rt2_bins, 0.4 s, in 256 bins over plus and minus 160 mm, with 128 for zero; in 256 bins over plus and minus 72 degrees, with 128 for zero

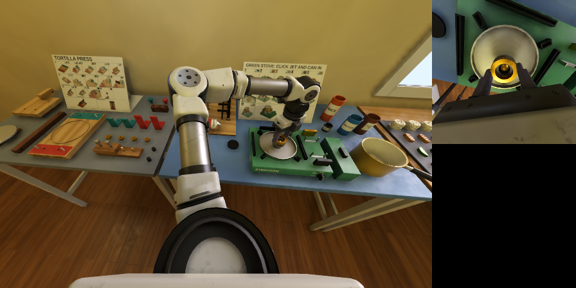R 669 -278 107, 0 0 -100, 42 -91 0, 51. Base. Head 0 50. Camera 247 0 566, 64 0 -77, 0 -100 0

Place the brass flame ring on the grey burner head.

0 128 127 123 128 127 127 160 128 128 128 128 128
